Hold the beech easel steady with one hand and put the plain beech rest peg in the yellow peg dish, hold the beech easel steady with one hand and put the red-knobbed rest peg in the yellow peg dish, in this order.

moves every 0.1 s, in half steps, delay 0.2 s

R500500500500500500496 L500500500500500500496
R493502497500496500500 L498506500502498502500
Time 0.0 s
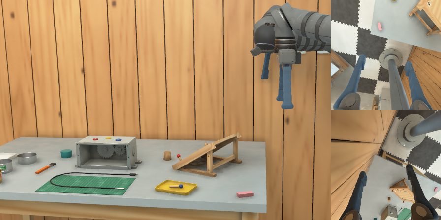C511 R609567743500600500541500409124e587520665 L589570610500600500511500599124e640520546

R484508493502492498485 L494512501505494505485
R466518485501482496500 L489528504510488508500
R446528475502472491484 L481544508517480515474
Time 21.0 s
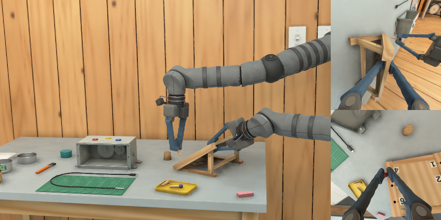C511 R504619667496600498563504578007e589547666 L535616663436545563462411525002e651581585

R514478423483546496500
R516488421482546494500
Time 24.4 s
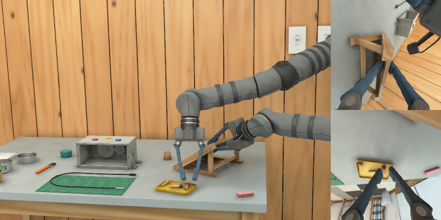C511 R514631618496593463599500489020e598552653 L535616663436545563462411525002e651581585

R502424508 L502506498
R500424510500500498512 L502502498
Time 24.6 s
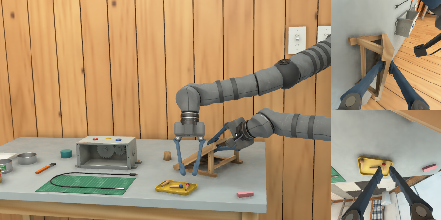C511 R514625619495593464599500489040e599549649 L535616663436545563462411525002e651581585

R500424510 L502500498
R502432510502500498504
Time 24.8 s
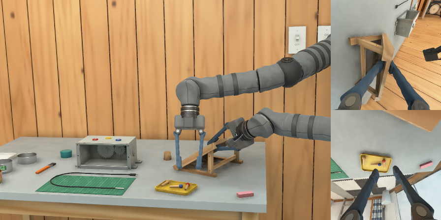C511 R514620619495593463599501489045e600548647 L535616663437545563462411526002e651581585

R502446508
R503466503 L505494497
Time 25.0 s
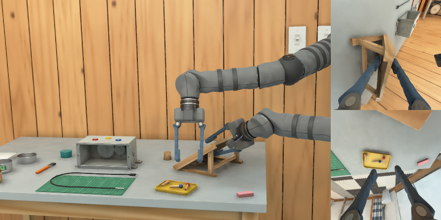C511 R514614620496593463599500489056e600546646 L536616663437546562461411526045e651581585

R500480502 L514490489
L528482478500500500505
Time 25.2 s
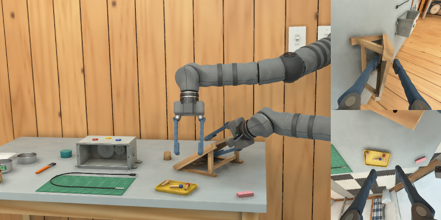C511 R514609621496593464599500489060e601543644 L536616663437546562461412526046e651581585

L541472465
L552464456500500500508
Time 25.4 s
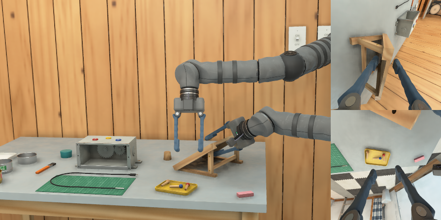C511 R514607621496593464599500489060e600543644 L537615662437546562461412526046e653583582

L559458451
L557462453500502500510
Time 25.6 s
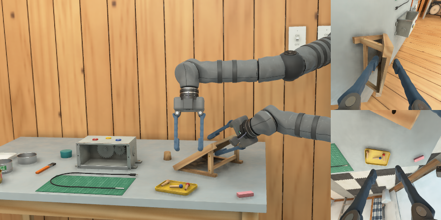C511 R514607621496593464599500489060e600543644 L539613660437546562461412526046e654584580

L547468461
L533478472
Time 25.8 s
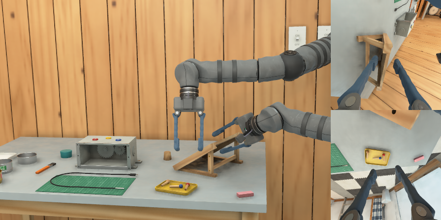C511 R514607621496593464599500489060e600543644 L544610656436546562461412526054e658587575

L519488486
hold
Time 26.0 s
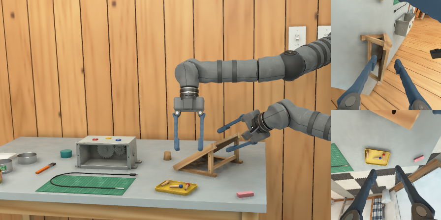C511 R514607621496593464599500489060e600543644 L548607653437546562462412526056e661588570

hold
hold
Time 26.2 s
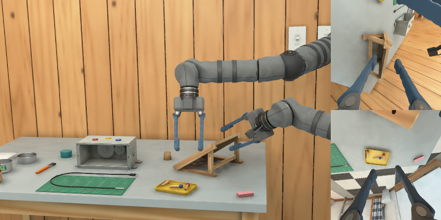C511 R514607621496593464599500489060e600543644 L550606651437546562462412527056e662589568

hold
hold
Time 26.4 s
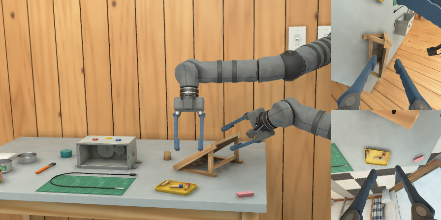C511 R514607621496593464599500489060e600543644 L550606651437546562462412527056e662589568

hold
hold
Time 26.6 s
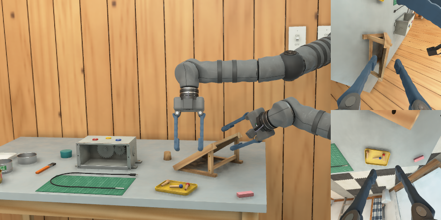C511 R514607621496593464599500489060e600543644 L550606651437546563462412527056e662589568

hold
hold
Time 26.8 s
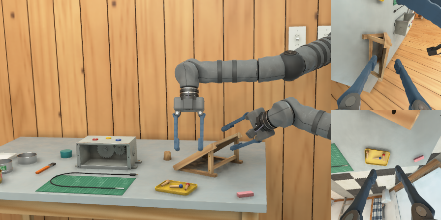C511 R514607621496593464599500489060e600543644 L550606651437546563462412527056e662589568

hold
hold
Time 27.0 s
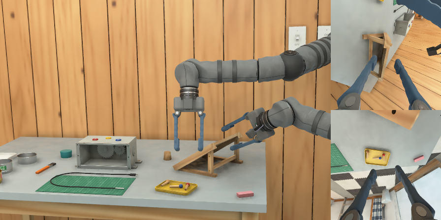C511 R514607621496593464599500489060e600543644 L550606651437546563462412527056e662589568

done
